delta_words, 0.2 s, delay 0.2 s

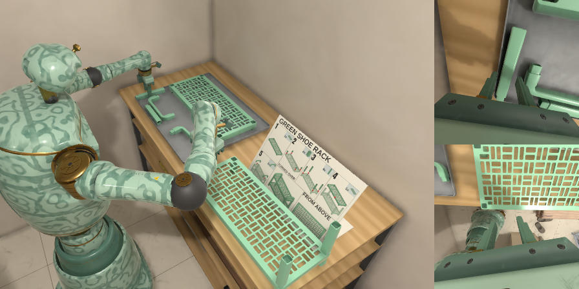R -39 810 784, 0 100 0, 74 0 -68, 42. L -387 1002 1518, -6 99 11, 49 13 -86, 40. Base. Camera 1825, -1 68 73, 100 1 0

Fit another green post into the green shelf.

L right 1 down 9 away 2 tipaway 0
